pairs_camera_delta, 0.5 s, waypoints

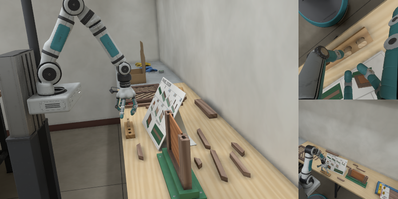R -120 72 1763, 7 96 27, 99 -10 9, 40, tips 0 -28 147, 111 -36 131, 17 23 146, -16 23 146, -113 -36 129. Base. Camera 644, -8 -96 -27

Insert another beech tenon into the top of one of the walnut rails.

position x=+1 y=+6 z=+0 grip=-7 thumb thumb_x=+0 thumb_y=+4 thumb_z=+0 index index_x=+2 index_y=-1 index_z=-1 middle middle_x=-2 middle_y=-2 middle_z=+0 ring ring_x=+3 ring_y=-3 ring_z=+0 little little_x=+0 little_y=+0 little_z=+0 | base forward=+0 left=+0 turn_left=+0.0
